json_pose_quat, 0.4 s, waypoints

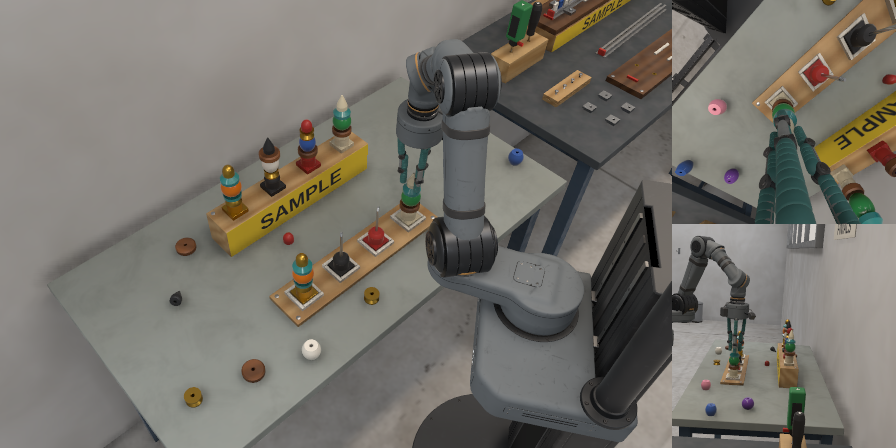R 328 -317 997, 0 0 -100, 56 83 0, 31. Base. Camera 276 708 2027, 14 -63 -76, -98 -22 0
{"arm": {"position": [0.328, -0.317, 0.997], "rotation": [0.001, -0.292, -0.957, 0.000], "gripper": 0.031}, "base": [0.000, 0.000, 0.000]}

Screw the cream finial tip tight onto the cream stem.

{"arm": {"position": [0.328, -0.316, 0.996], "rotation": [-0.001, 0.123, -0.992, -0.001]}}
